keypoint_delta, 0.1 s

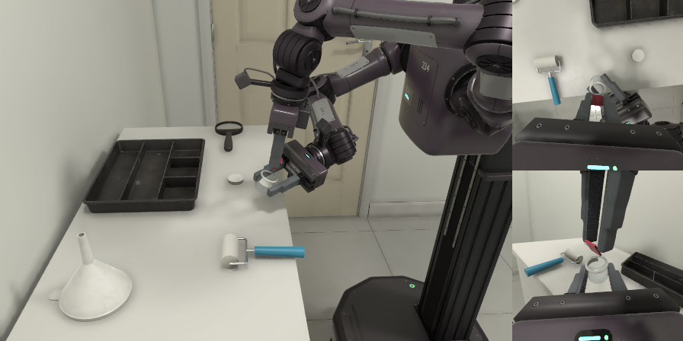R 19 458 744, -80 10 -59, -59 -32 74, 36. L 38 395 740, -16 99 3, 16 0 99, 21. Camera 530, 0 50 87, 100 0 0

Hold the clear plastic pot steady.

R500500500494497507506503493 L499500500499500495500500504
